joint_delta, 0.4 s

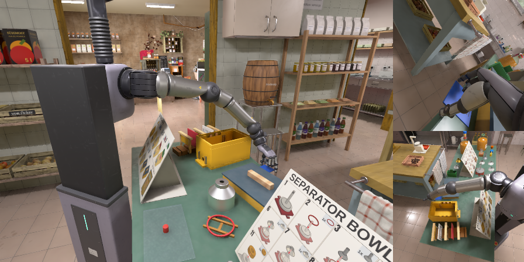R joints 83 38 -17 42 -25 -43 107, 372 -615 8, 0 -2 -100, -56 -83 1, 47, tips 13 -2 105, 13 80 106, 5 37 62, -8 34 55. Torso joints 828. Base. Camera -573 -633 517, 87 36 -34, 38 -92 -1

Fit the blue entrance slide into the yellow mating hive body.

R494500503495502500500501t500499499i500501500m500500501r500500501 B500500500
